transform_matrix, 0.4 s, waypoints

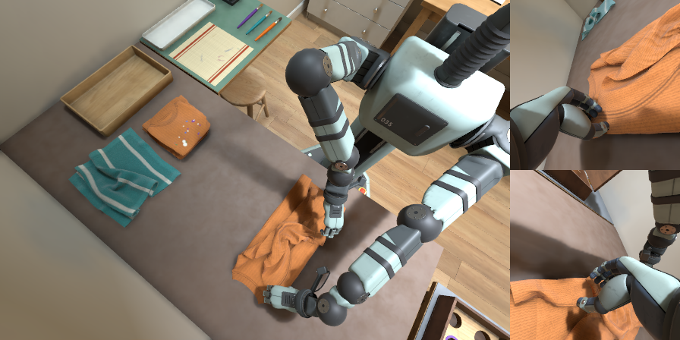R 421 12 838, 2 2 -100, 78 63 3, 39, tips 12 14 105, 18 65 106, 3 65 105, -11 65 102. L 678 4 795, 2 -3 -100, -51 86 -3, 19, tips 12 -24 104, 17 -56 105, 4 -56 105, -11 -56 102. Base. Camera 702 -131 1616, -33 -18 -93, -61 79 7
right matrix: -0.630 0.776 0.021 0.421 0.777 0.630 0.019 0.012 0.002 0.029 -1.000 0.838; gripper: 0.039; thumb: 0.012 0.014 0.105; index: 0.018 0.065 0.106; middle: 0.003 0.065 0.105; ring: -0.011 0.065 0.102
left matrix: -0.860 -0.509 0.016 0.678 -0.510 0.860 -0.029 0.004 0.001 -0.033 -0.999 0.795; gripper: 0.019; thumb: 0.012 -0.024 0.104; index: 0.017 -0.056 0.105; middle: 0.004 -0.056 0.105; ring: -0.011 -0.056 0.102
base: 0.000 0.000 0.000

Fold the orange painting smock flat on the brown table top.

right matrix: -0.442 0.897 0.025 0.462 0.897 0.441 0.015 0.013 0.002 0.029 -1.000 0.839; gripper: 0.045; thumb: 0.012 0.011 0.105; index: 0.018 0.068 0.106; middle: 0.003 0.068 0.105; ring: -0.011 0.069 0.102
left matrix: -0.860 -0.510 0.012 0.677 -0.510 0.860 -0.030 0.004 0.005 -0.032 -0.999 0.790; gripper: 0.023; thumb: 0.013 -0.021 0.105; index: 0.018 -0.055 0.105; ring: -0.011 -0.057 0.102
